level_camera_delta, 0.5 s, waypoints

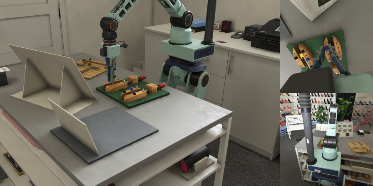R -144 552 1447, 1 100 0, -64 1 77, 16. Base. Camera 638, 0 40 92, 100 -1 0

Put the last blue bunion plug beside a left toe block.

R500511500500500500492 B500500500
